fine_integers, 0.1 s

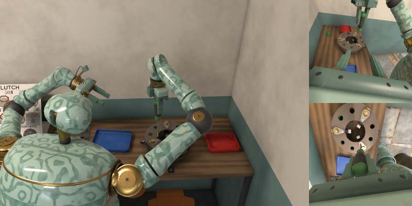R 507 -233 269, -1 -2 -100, -80 -59 2, 29. L 488 11 286, 1 -91 -42, -100 0 -1, 52. Base. Camera -514 -491 991, 81 22 -55, 27 -96 2
50674,-23277,26942,27877,-14060,41,2893,48809,1116,28617,15223,-15230,9789,5228,0,0,0

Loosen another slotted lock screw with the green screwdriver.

50889,-23144,26833,28013,-14071,77,1894,48843,1136,28597,15220,-15234,9786,5228,-8,-10,1
